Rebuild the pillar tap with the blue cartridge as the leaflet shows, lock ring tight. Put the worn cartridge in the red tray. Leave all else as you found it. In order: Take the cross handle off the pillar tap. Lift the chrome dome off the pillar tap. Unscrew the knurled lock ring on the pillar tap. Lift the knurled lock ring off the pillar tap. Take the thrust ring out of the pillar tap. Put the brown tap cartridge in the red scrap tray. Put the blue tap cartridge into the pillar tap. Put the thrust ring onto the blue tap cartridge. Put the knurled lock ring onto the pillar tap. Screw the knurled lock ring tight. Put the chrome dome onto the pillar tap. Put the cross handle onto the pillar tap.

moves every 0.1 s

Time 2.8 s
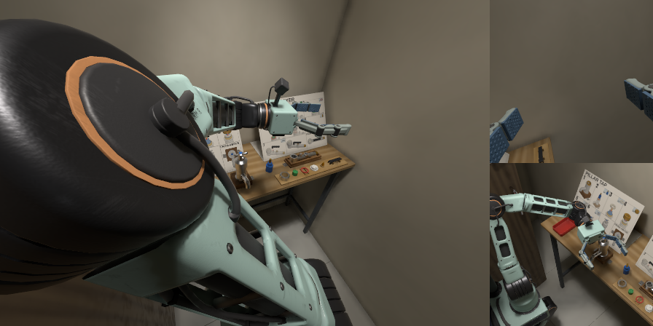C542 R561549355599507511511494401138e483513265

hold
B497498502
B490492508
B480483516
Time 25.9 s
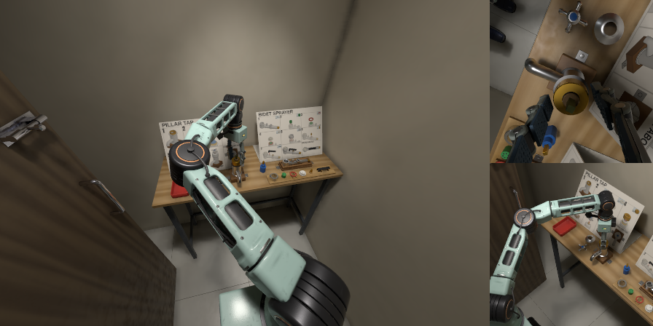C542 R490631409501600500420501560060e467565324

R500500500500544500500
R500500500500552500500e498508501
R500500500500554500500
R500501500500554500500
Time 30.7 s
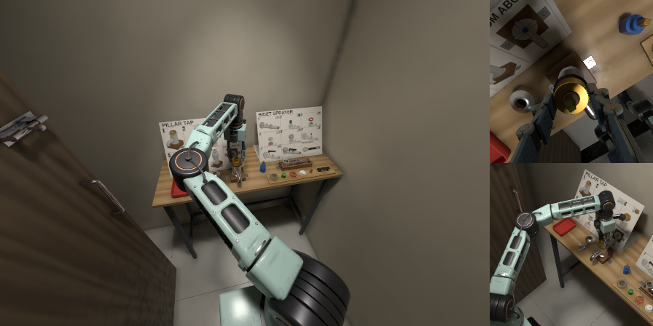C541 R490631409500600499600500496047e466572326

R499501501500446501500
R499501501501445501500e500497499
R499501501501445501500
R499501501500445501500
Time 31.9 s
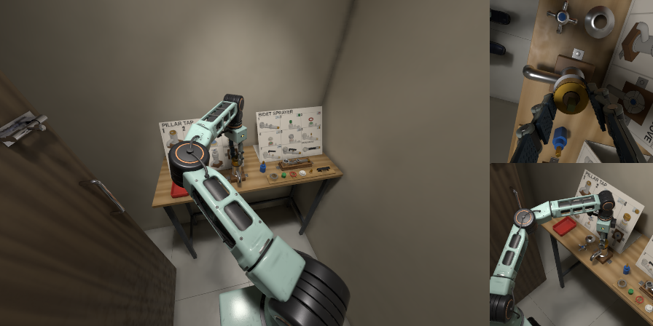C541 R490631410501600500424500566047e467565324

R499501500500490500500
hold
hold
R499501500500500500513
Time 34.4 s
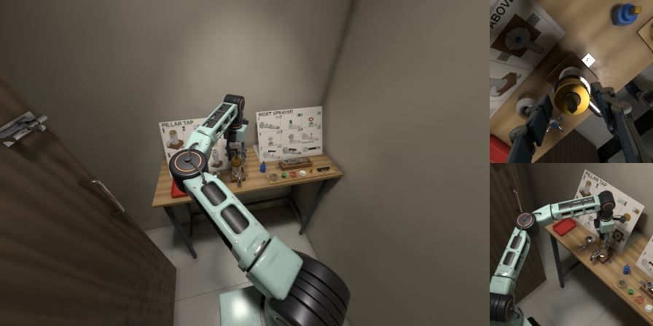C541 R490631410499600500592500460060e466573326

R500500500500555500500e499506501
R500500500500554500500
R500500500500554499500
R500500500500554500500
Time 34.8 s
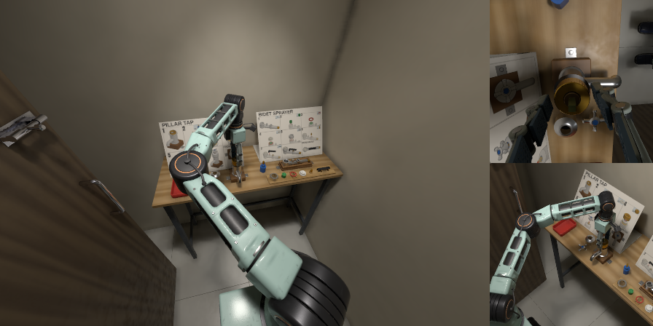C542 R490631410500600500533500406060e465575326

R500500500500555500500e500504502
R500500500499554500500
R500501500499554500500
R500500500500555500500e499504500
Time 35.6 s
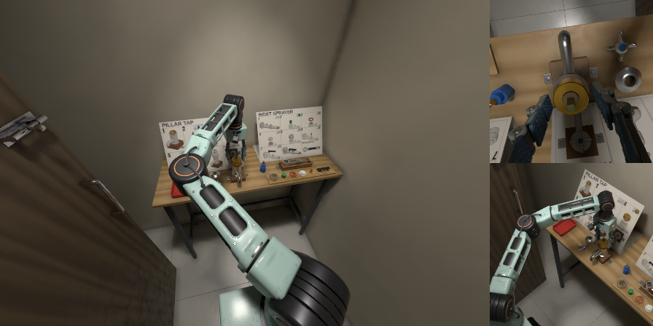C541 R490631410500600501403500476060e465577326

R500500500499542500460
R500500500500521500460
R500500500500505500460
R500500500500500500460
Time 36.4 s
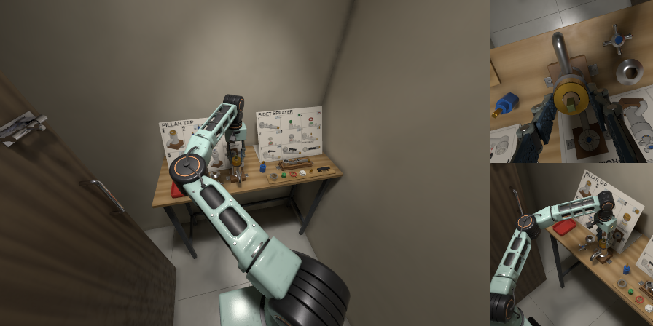C542 R490631410500600501405501470047e465577326

R500500500500446500500
R500500500500446501500
R500500500500446501500e501498500
R500500500500446501500
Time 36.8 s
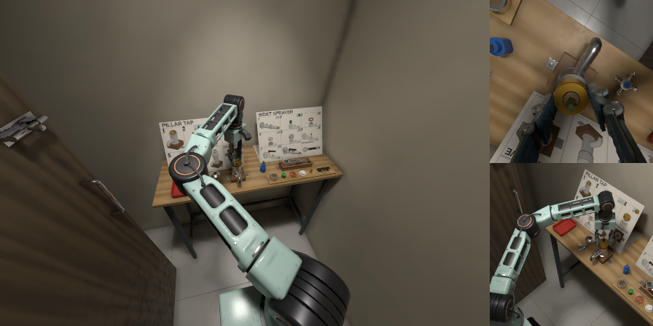C541 R490631410500600501457500410047e465576326

R500500500500445500500
R500500501500446500500e501497500
R500500501500446500500
R500500501500446501500e501500500
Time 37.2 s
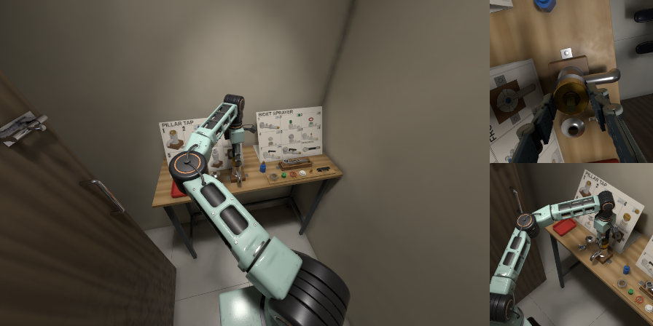C541 R490631409500600500537500407047e466574326

R500500501500445501500
R500500501500444500500
R500500501501445500500
R500500501501444501500e500498500
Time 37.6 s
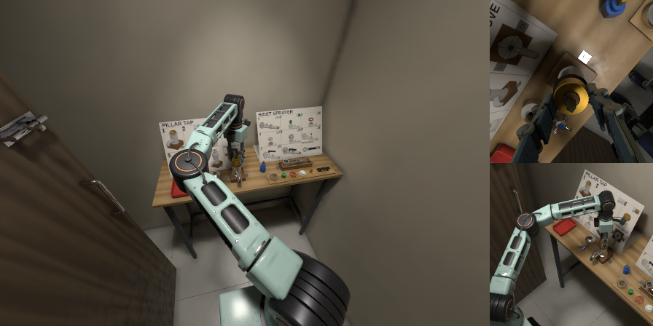C541 R490631409500600499594500465047e466573326

R500500501501445501500
R499500501501445501500
R499501501500446501500
R499501501500445501500e501497500
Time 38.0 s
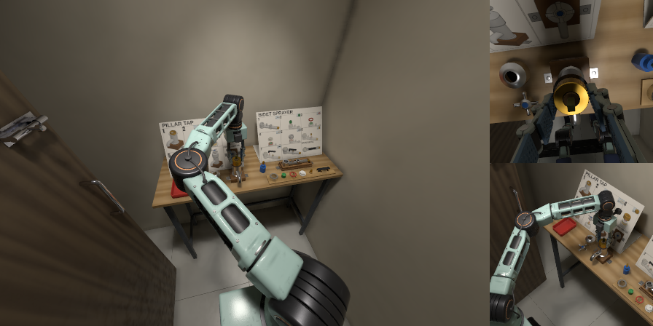C541 R490632409501600499589500545047e466572326

R499501501500445501500
R499501501500446501500
R499501501500445501500e501496500
R499501501500445501500
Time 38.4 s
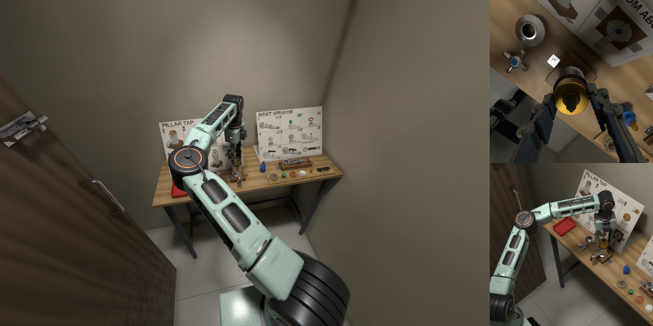C541 R490631409501600500527500596047e466570325

R499501501499445501500
R499501501499445501500e503493500
R499501501499446501500
R499501500500445500500e501495500
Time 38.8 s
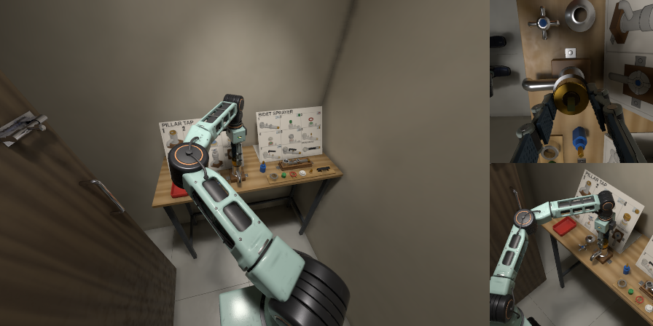C541 R491631410501600500447500585047e467567324

R499501500500458500500
R499501500500480500500
hold
hold
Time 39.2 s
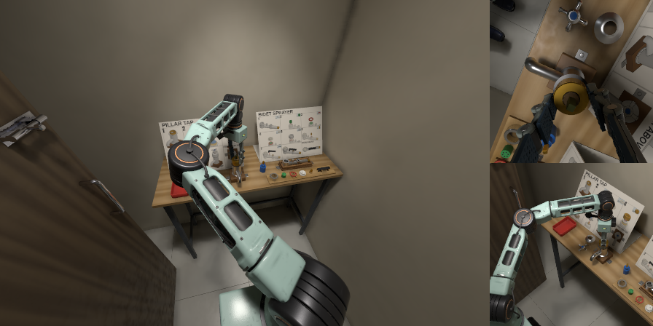C541 R490631410501600501419500559047e467565324

R499501500499500500513
hold
R499501500500500500500
hold
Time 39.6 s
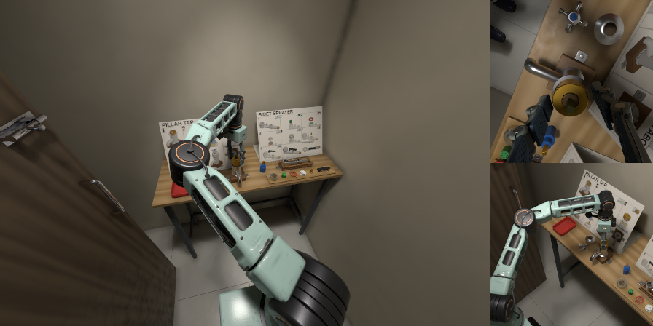C542 R490631409501600500419501558060e467566324

R500499500500504500500
R500500500500523500500
R501500500500543500500e499506502
R500500500500553500500
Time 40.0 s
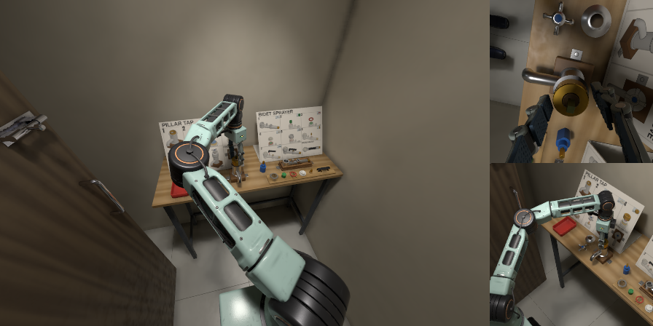C542 R490631409501600500443500582060e467567324

R500500501500555500500
R500500500500554500500e499508502
R500500500500554500500
R500501500500555500500
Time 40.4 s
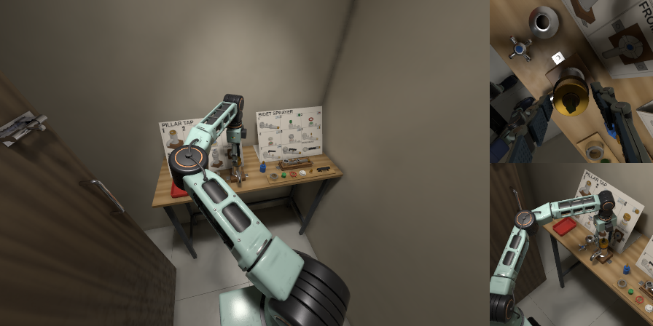C542 R490631410500600500522500598060e466570325

R500500500500554500500
R500500500499554500500e500506501
R500500500499555500500
R501500500500555500500
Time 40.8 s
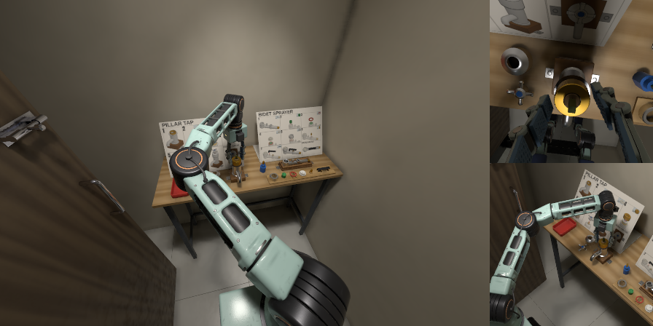C542 R490631409500600499587501550060e466571326

R500500500500554500500e499505500
R500500500500553500500
R500501500499554499500
R500500500500554500500e499505501
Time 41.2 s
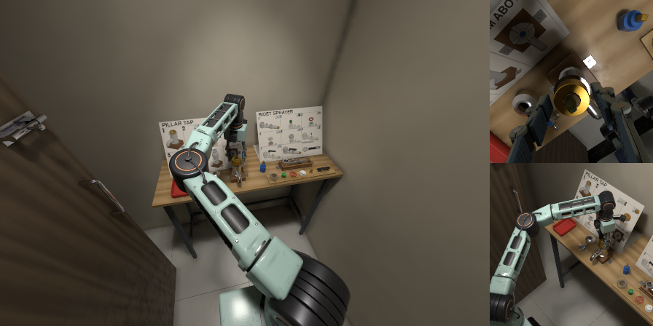C542 R490631409500600499595500469060e466573326

R500500500500554500500
R500500500500554500500
R500500500499554500500
R500500500499553500500e500505501
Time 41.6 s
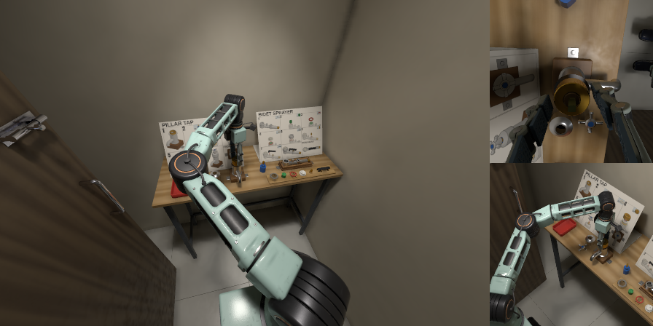C541 R490631409499600500542500409060e466574326

R500500500500554499500
R500500500500554499500
R500500500500554500500e500503501
R500500500500555500500
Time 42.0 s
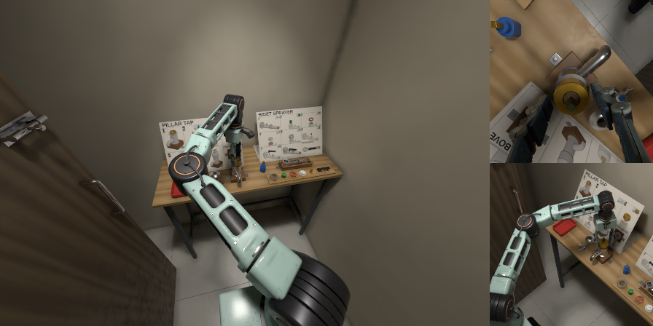C541 R490631410500600501462501408060e465576326

R500500500500555500500
R500500500500554500500e500503501
R500500500500553500500
R500500501500554500500
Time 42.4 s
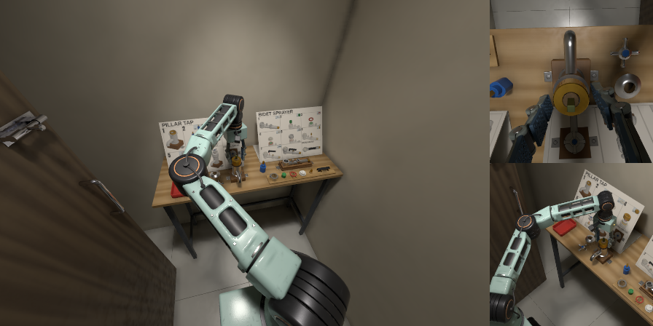C542 R490631409501600501406501466060e465577326

R500500500500551500460e501502502
R500500500500532500460
R500500500500511500460
R500500500500502501460
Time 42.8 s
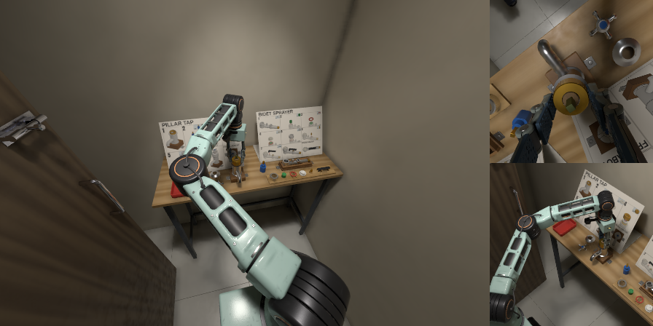C542 R490631410501600501401501515048e465577326

R499500500500498501490
R499499500500491500490
R499498500500482500490
R500498500500467501500e500500499
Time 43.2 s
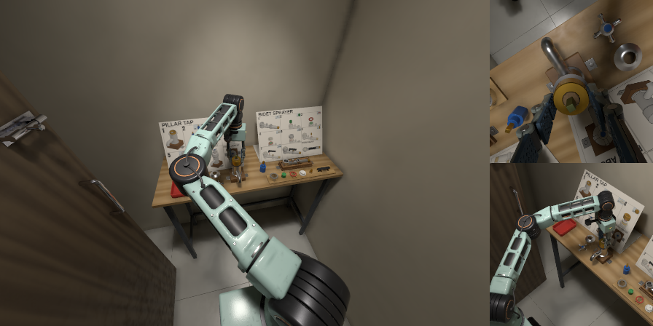C542 R490631410501600501400501501047e465577326

R500498500500455501500
R500498500500449500500
R500498500500447500500
R500498500500447501500e501498500
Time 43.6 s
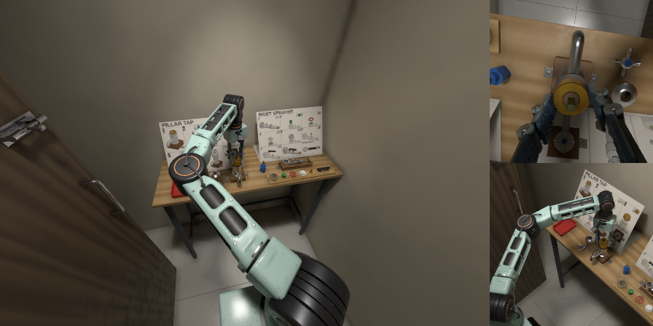C542 R490631409500600501425501434047e465576326

R500498500500447501500
R500498500500447500500
R500498500500448500500e502497502
R500498501500448500500
